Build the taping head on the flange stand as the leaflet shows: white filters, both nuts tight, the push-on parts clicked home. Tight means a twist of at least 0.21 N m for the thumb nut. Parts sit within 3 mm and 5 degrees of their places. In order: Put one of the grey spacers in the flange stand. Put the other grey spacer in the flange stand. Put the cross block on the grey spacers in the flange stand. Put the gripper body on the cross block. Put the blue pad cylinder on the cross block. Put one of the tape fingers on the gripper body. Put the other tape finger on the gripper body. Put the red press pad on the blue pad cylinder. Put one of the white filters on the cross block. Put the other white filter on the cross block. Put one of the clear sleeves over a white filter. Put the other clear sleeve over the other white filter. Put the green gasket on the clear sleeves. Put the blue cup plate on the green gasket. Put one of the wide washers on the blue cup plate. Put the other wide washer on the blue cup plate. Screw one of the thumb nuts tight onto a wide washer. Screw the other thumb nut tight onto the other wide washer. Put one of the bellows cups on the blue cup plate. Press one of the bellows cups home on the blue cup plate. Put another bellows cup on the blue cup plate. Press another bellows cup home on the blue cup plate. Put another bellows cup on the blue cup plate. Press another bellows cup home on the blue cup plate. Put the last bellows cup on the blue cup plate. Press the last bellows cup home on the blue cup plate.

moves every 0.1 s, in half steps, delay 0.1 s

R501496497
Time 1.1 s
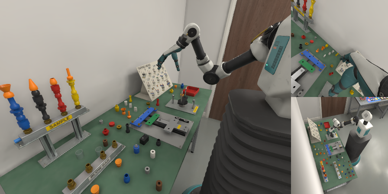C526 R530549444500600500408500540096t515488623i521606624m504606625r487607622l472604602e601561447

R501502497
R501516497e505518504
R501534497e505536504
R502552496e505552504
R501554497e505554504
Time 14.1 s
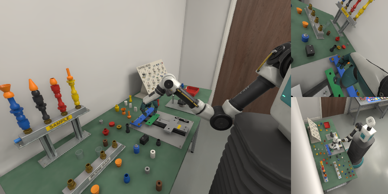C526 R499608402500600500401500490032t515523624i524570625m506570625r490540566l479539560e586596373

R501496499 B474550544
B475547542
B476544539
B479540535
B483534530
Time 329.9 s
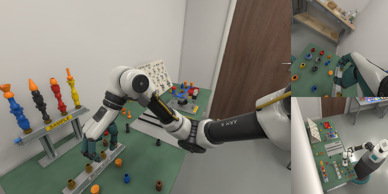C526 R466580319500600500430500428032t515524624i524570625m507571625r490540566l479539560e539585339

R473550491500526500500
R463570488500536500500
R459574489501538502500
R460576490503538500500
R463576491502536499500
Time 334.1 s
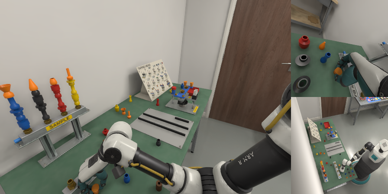C526 R452618317500600499405500469017t515531624i523563626m506563625r490540561l479540555e543602305

R507428568500512500500r500500497l500500498
R510438596500516500500
R511446607500518500500i500495498r500501497l500501498
R512448609500518500500t500510497i500494498m500494498
R511448607500518500500
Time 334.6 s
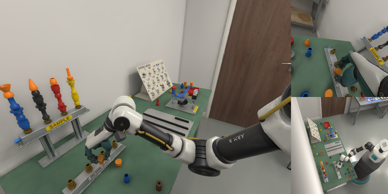C526 R454604339500600499402500482016t515531624i524562625m506562625r491541557l479540552e546593331

R510448606500518500500r499501499l500501499
R510450606500520500500
R510450606500520500500
R511448607501518502500r500501499l500501499
R510448608501518502500
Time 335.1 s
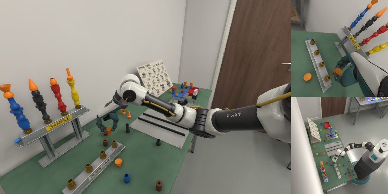C526 R457592366500600499400500498016t515531624i524562625m507562625r490542556l478542551e553575354

R511448607501518502500
R511456607500520500500
R511464610500520500500
R509476611501520502500
R510486608501518502500
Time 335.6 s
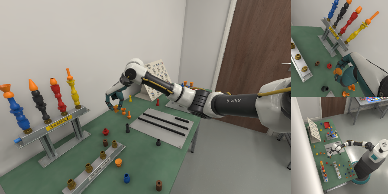C526 R459583395499600499401499514016t515531623i524561625m507562625r490542556l478542551e551563362

R511494600503516500500
R510496586502514499500
R506498558502512499500
R504498525
R502498503
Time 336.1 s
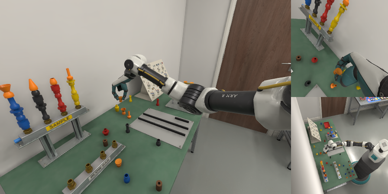C526 R461582413499600499403500525016t515531623i524561625m507562625r490542556l478542551e544559361

hold
hold
hold
B500500499
B498498491
Rt502509498r500501500 B495495476
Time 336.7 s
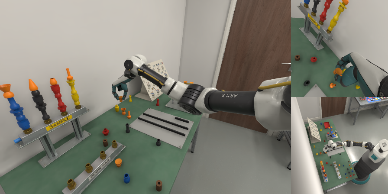C526 R461582414499600500403500525016t515531623i524562625m507562625r490542556l478542551e545559362

B492492460
B489489446
B486487437
B485486431
B485487431
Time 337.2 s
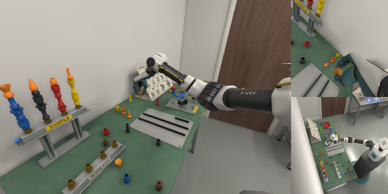C526 R499583434499600500409500542016t516531624i524561625m507562625r490543556l478542551e576559368

B486488436
B488490446
B491492458
B495495475
hold
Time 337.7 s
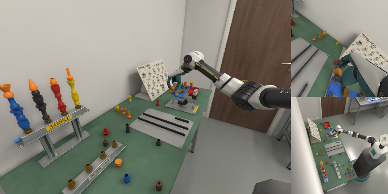C526 R545582446499600500419499559016t516531624i524561625m507562625r490543556l478542551e604559367

Rt500510497
hold
hold
hold
hold
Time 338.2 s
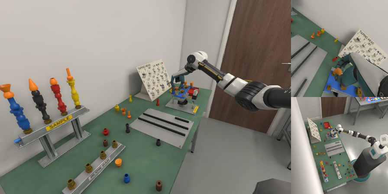C526 R546582447499600500420500560016t515531624i524561625m507562625r490543556l478542551e604559367

hold
hold
hold
R499504497
R498510499
R500510500
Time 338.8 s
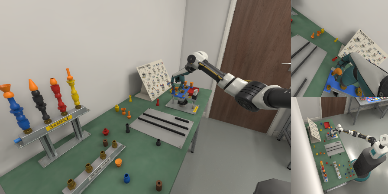C526 R546583447499600500420500560015t515531624i524561625m507562625r490543556l478542551e603560367

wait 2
R500494496
hold
R502498497
R502504497
R502508497
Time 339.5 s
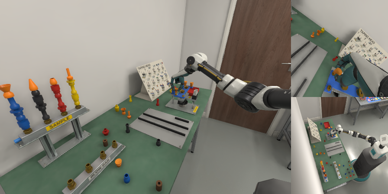C526 R546585447499600500420500560015t515531624i524561625m507562625r490543556l478542551e603560367

R502508497
R502506497
hold
hold
hold
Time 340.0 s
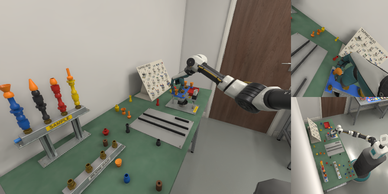C526 R546587447499600500420499560016t515531624i524562625m507562625r490543556l478542551e604561366

hold
hold
Rt500507498i499496499m500496498
hold
R501494494l500500501
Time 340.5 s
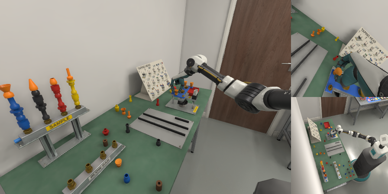C526 R546587447499600500420500560019t515529624i524563625m507563625r490543556l478542551e604561366

hold
hold
hold
Rt500504499i499498499m500498499
R502498497t500501500i500499500m500499500
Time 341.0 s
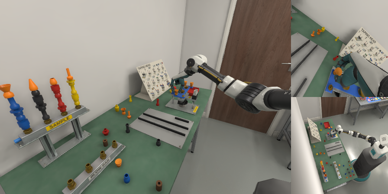C526 R546587447499600500420500560019t514529624i524563625m507563625r490543556l478542551e604561366

R502500497t500498500i500502500m500502500
R500498496t500496500i500504500m500504500
R500476496t500494500i500507500m500507500r500499502l500500501
R498454499t501496500i499506500m500506500r500500504l501498505
R480458514i499503500m500503500r500498506l500498503
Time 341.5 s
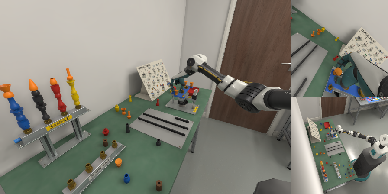C526 R546583447499600500420499560032t514523624i524570626m507570625r490542558l478542553e603559367

R461482526501500498500r500499503l501498505
R464504521r500497504l501499504
R482514508r500498503
R498518499r500499503l500500502
R505516496
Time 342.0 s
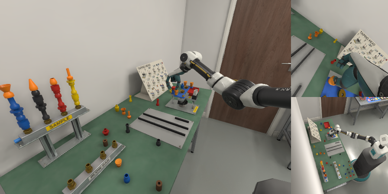C526 R540583452500600500420500560033t515523624i524571626m507571625r490539564l479539559e591557368

R503520495r500501501
R502526497t499499501r500501501
hold
R498524499t499497502r500500501
Rt498495502
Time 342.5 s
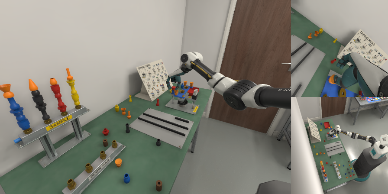C526 R541584451500600501420500560030t516526623i524571626m507571625r490540566l478539559e590557368

hold
Rt498495502
R495510492500496500500t498494502
R488486481500492500500
R472478458499482502500t499493501
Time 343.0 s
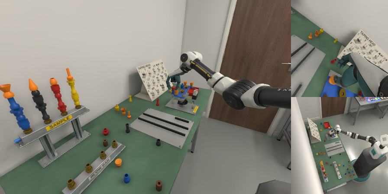C526 R540583450501600500418501558033t514523625i524571626m507571625r490540566l478539559e590557368

R453486430501470503500
R443502408502462501500t501502499
R438514401500458500500
R438518405500458500500t501503499
R437522407499458502500
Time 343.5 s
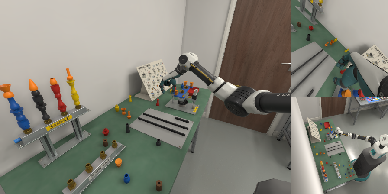C526 R527585431500600501405500531033t515523625i523571626m507571625r490540566l478539559e592565364

R437522407499456502500
R438520408498458499500
R439518406498458499500
R438518405500458500500
R438520405499458502500
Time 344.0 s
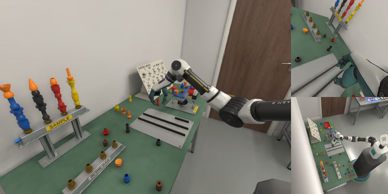C526 R511591408500600500400500494033t515523624i523571626m507571625r490540566l478539559e583573357

R437520407500458500500
R438520408500458500500
R437520407500458500500
R438522408498458499500
R439520406498458499500
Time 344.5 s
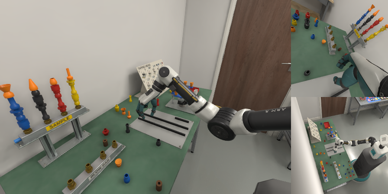C526 R495597385500600500409500459033t515523624i523571626m507571625r490540566l478539559e567579346

R439520406500458500500
R438520408500460500500
R438520408499458502500
R439520406499458502500
R439520406500458500500
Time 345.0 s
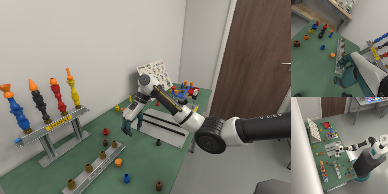C526 R479603362500600500430500429033t515523624i523571626m507571625r490540566l478539559e550578332

R440518409500460500500
R443518415500462500500
R452516428502468501500
R464510446502476501500
R484502472
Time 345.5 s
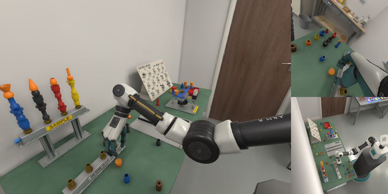C526 R466608343500600500454500411033t515523624i523571626m507571625r490540566l478539559e537572321

hold
R503496499500500500500
R501496498
hold
R500500496t500496500i500504500m500503500
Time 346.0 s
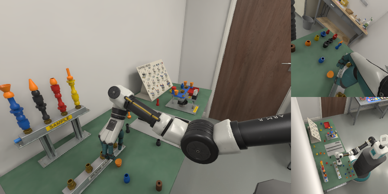C526 R466608343500600500455500411033t515523624i523571626m507571625r490540566l478539559e536571320

R505520496
R508542498m500503500
R510552499
R508550498
R505540496
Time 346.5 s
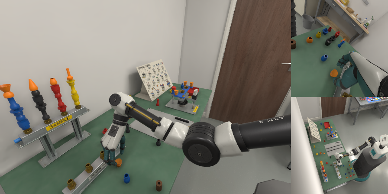C526 R467618343500600500455500411040t515519624i524575626m507574625r490540566l478539559e538574320

R502530497
R501516498
hold
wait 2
R502496497
Rt500507500i500493500m500494500
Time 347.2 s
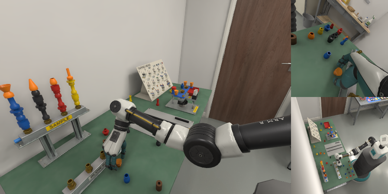C526 R467622343500600500455500411040t515519624i524575626m507574625r490540566l478539559e539574320

Rt500513500i500487500m500488500
Rt500513500i500487500m500488500
Rt500502499i500498499m500499499
Rt501505498i500498499m499498498r500500499l501500499
Rt501510497i499497499m499496498r500500497l501500497
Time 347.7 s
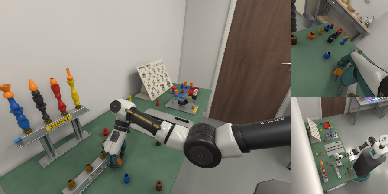C526 R467622343500600500455500411022t515529624i524564625m506566625r490540566l479539559e539574320

R501490498t501511498i499495499m500494499
R505462503500504500500t501509498r500500497
R513436510500510500500t500509498i499494498m500494498r500500497l500500498
R529438526500524500500m500493498l500500498
R541460541500536500500r500500497l500501498
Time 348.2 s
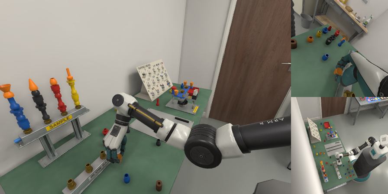C526 R470613345500600500448500414017t515531624i523562625m506564625r490540561l479540555e541577321

R549476550500542500500
R550480553500542500500t501510497i500495499m499495498r500500497l500501498
R548480552500542500500
R548480552500542500500
R548480549500542500500t500509498r499501499l500501498
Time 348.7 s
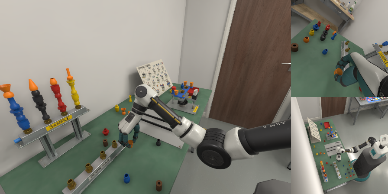C526 R482608359500600500421500438015t515532624i524561625m506563625r491540558l479541553e555585327

R549480550500544500500
R549480550500542500500
R549480550501542498500r500501499
R547480551501542498500
R548480552500544500500
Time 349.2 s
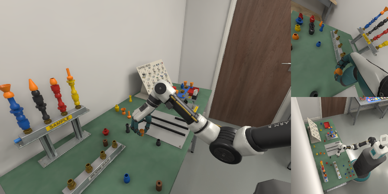C526 R494604372500600500404500471015t515532624i524561625m506563625r490541557l478542551e570589335

R548480552500542500500r500502499
R549480550500542500500
R548480549500542500500
R549478550500542500500
R549480550500542500500
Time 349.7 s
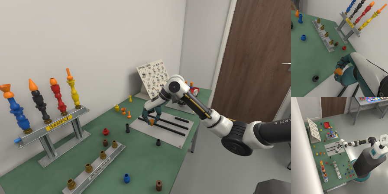C526 R506600385500600499400500508015t515532624i524561625m506563625r490543556l478542551e585589343

R549480550501542498500
R548480549501542498500
R548478552503542499500
R549480550502542501500
R549480550500542500500
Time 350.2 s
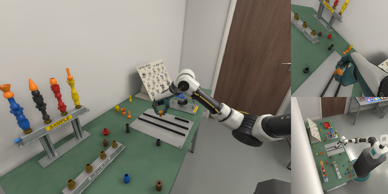C526 R518595399500600500410500543015t515532624i524561625m506563625r490543556l478542551e598584349

R548480549500542500500
R547478551500544500500
R548480549501544498500
R549480550501542498500
R549480550500542500500
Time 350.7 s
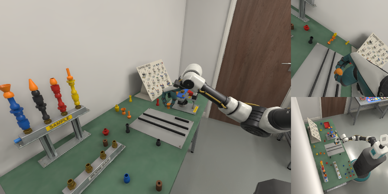C526 R530591412500600500432500573015t515532624i524561625m506563625r490543556l478542551e607578354

R548478552500542500500t499509497
R548478552501542498500
R547478551503542499500
R548478549503542499500
R548480549500544500500
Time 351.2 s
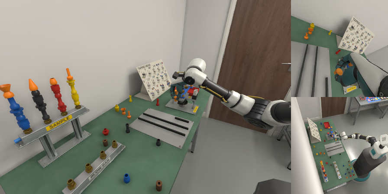C526 R542587425500600500463500593015t514532624i524561625m506563625r490543556l478542551e610573358

R549480550500544500500
R547480551500542500500
R548480549501542498500
R544480544501538498500
R528486528501524498500
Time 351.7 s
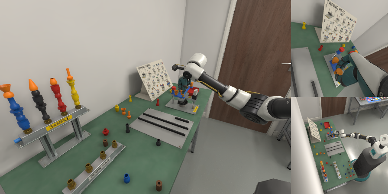C526 R554583438500600500498500600015t514532624i524561625m506563625r490543556l478542551e606569361

hold
hold
R500496496
Rt501508498m501496498
R502496497500502500500t501506499i499497499m501496499
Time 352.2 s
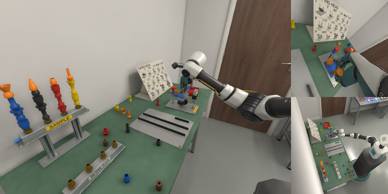C526 R556582440500600500502500600018t514531624i524561625m506565625r490543556l478542551e605569362

R501498498
R498506499
R496514502
R497514501
R498510499
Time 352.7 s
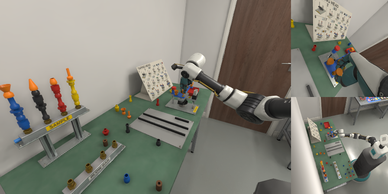C526 R555585441500600500503500600019t514529624i524561625m507565626r490543556l478542551e604570361

R499508497
R500508496
R500504496
hold
hold
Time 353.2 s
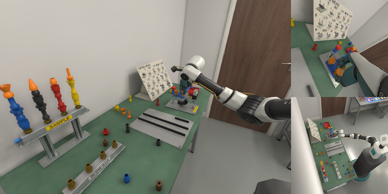C526 R555587441500600500503500600019t514529624i524561625m507565626r490543556l478542551e604571360

hold
hold
R499498497
hold
hold
Rt502508498
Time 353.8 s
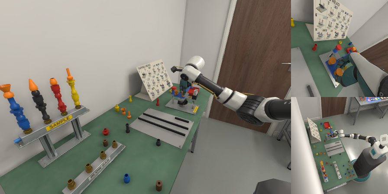C526 R555587441500600500503500600019t514529624i524561625m507565626r490543556l478542551e604571360

hold
hold
R499498497t501504499i499498499m500498499
R499500497t499500500i500499500m500499500
Rt499498500i500502500m500502500
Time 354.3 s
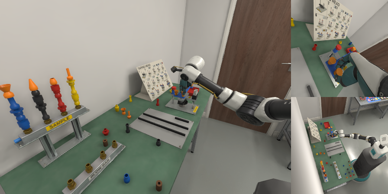C526 R555587441500600500503500600020t514529624i524562625m506566626r490543556l478542551e604571360

R502496497t500496500i500504500m500504500
R502476497t500494500i500508500m500506500r500499502l500499501
R502456501t501495500i500507500r500497503l501497503
R505460526t501498500m500501499r500499505l500498505
R509482547r500499503l500499503
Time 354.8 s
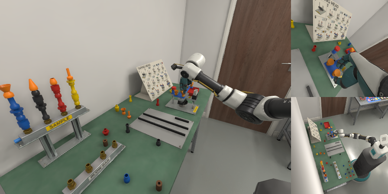C526 R556582443500600500503500600033t515523624i524570625m507571626r490541559l479539554e602569362

R507504539r500500502l500500502
R503512515r500501504l501500502
R501516498r500500504
R501518494r500500503
R502524497l500500502
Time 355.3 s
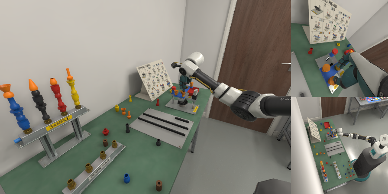C526 R556584448500600500503500600031t515524624i524570625m506570625r490541564l479539557e599568363

R501528498r500499501
Rt499497501l500500502
Rt499497501r500499501
Rt498496501
R498526499
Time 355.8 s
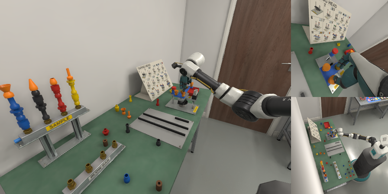C526 R557584448499600500503500600031t516525624i524570625m506570625r490540566l479539559e599567363

hold
R501510498t498482501i500513500m500513500
R508480502t498472500i500519500m500519500
R523450516t498469499m500516500
R545426534t499484498
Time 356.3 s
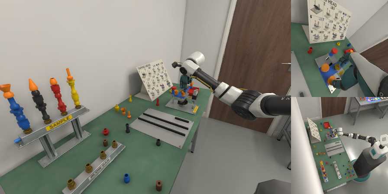C526 R559581450500600499503501600072t514500624i524587625m507587625r490540566l479539559e600565364

R561422543t501502500
R569430545t501508501
R564442545
R557450541
R539464528
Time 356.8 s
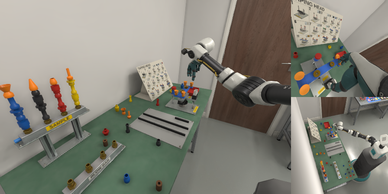C526 R574565462500600499503501600071t515503624i524589625m507589625r490540566l479539559e600553370

R519480511t500501500
hold
hold
hold
hold
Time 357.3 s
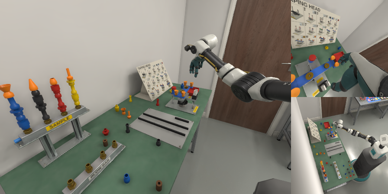C526 R576563464500600500503500600070t515504624i524589625m507589625r490540566l479539559e600551371

hold
hold
hold
hold
hold
